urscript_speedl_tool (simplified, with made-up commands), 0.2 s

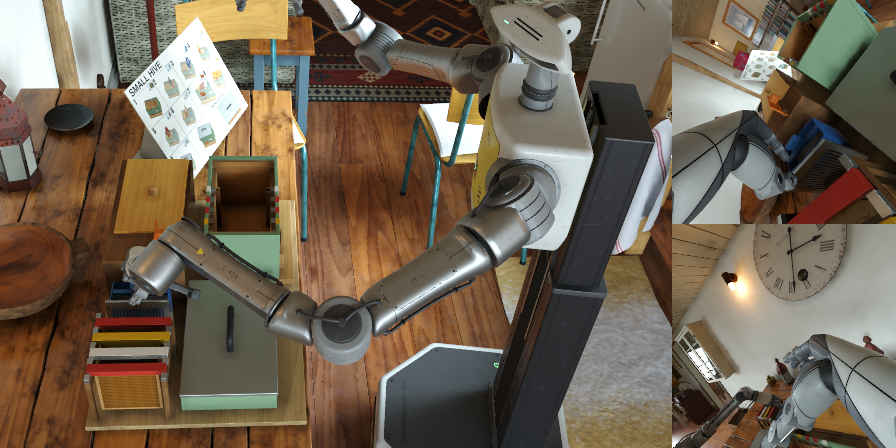R -87 808 1601, 8 37 -93, -97 -18 -15, 104, tips 9 -10 133, 25 112 135, 7 113 135, -11 113 131. L -331 1211 1123, -41 91 3, 7 7 -99, 10, tips 15 -31 135, 17 -69 136, 7 -47 81, -11 -43 72. Base. Camera 1379, 4 67 75, 100 -6 0

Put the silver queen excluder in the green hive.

right: speedl(in_tool([0.000, 0.000, 0.000, 0.00, 0.00, 0.00]), a=5)
right: rq_move(0)
right: set_thumb([0.000, 0.000, 0.000])
right: set_index([0.000, 0.000, 0.000])
right: set_middle([0.000, 0.000, 0.000])
right: set_ring([0.000, 0.000, 0.000])
left: speedl(in_tool([0.029, 0.009, 0.071, 0.01, -0.02, 0.05]), a=5)
left: rq_move(230)
left: set_thumb([0.000, 0.000, 0.000])
left: set_index([0.000, 0.000, 0.000])
left: set_middle([0.000, 0.000, 0.000])
left: set_ring([0.000, 0.000, 0.000])
set_base([0.000, 0.000, 0.00])
